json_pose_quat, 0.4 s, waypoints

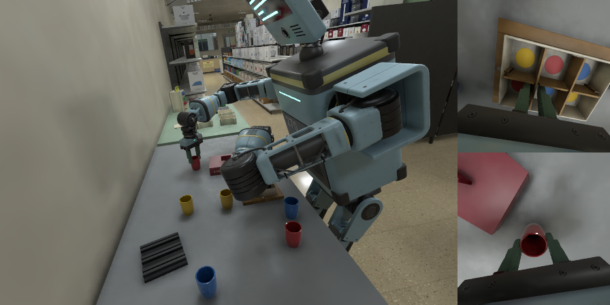R 498 -318 61, 0 1 -100, 71 71 0, 46. L 228 -44 36, 1 0 -100, 0 -100 0, 16. Base. Camera 434 695 546, -10 -90 -43, -98 16 -10
{"right": {"position": [0.498, -0.318, 0.061], "rotation": [0.001, -0.384, -0.923, -0.002], "gripper": 0.046}, "left": {"position": [0.228, -0.044, 0.036], "rotation": [0.002, -1.000, 0.000, -0.004], "gripper": 0.016}, "base": [0.000, 0.000, 0.000]}

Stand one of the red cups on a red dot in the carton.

{"right": {"position": [0.492, -0.312, 0.125], "rotation": [0.001, -0.384, -0.923, -0.003], "gripper": 0.042}, "left": {"position": [0.234, -0.036, 0.090], "rotation": [0.001, -1.000, 0.009, -0.004]}}
